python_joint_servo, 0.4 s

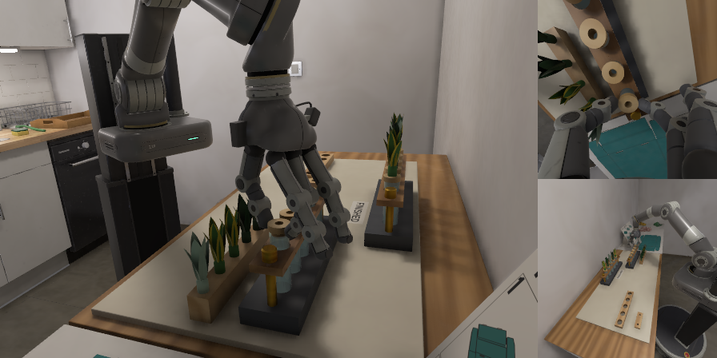R joints 7 49 -3 63 -20 79 -36, 756 -97 156, 2 0 -100, 100 7 2, 31, tips 0 -27 175, 30 94 177, 0 27 178, -30 107 171. Torso joints 811. Camera 1143 -422 380, -74 60 -30, 64 77 -5
arm.servo_j([0.114, 0.848, -0.050, 1.105, -0.343, 1.379, -0.622])
arm.gripper.move(0.031)
arm.move_thumb(0.000, -0.027, 0.175)
arm.move_index(0.030, 0.094, 0.177)
arm.move_middle(0.000, 0.027, 0.178)
arm.move_ring(-0.030, 0.107, 0.171)
torso.move(0.811)

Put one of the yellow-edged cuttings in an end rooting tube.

arm.servo_j([0.090, 0.823, -0.093, 1.087, -0.336, 1.434, -0.484])
arm.gripper.move(0.054)
arm.move_thumb(0.000, -0.040, 0.175)
arm.move_index(0.030, 0.115, 0.164)
arm.move_middle(0.000, 0.037, 0.178)
arm.move_ring(-0.030, 0.122, 0.159)
